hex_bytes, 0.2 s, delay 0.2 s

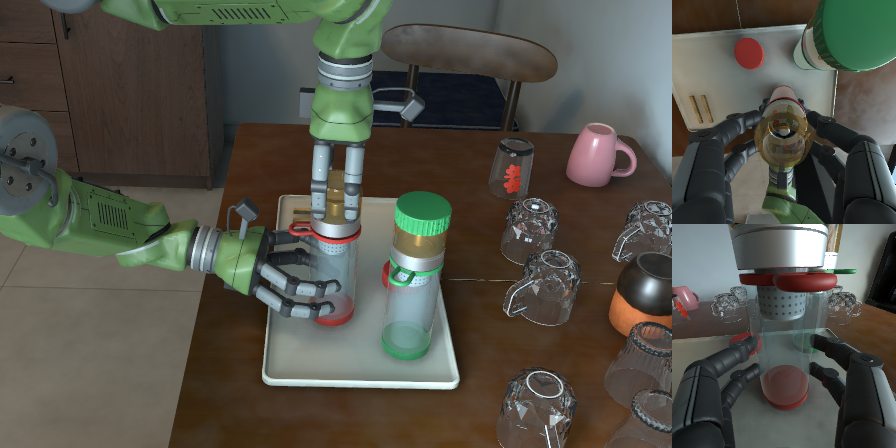R 18 594 753, 98 17 -9, -10 0 -100, 54, tips 18 -35 147, 18 35 146, -18 35 146, -18 -35 146. L 23 466 752, 0 100 0, -8 0 -100, 48, tips 19 32 147, 18 -33 146, -18 -33 147, -18 33 147. Base. Camera 656, 2 56 83, 100 -4 0

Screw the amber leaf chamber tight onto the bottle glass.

800800800800800800AFD80080080080080080080080080080080080080180B80D808815CFFC518017367AD80091B78280091F77F8006D8779800800800
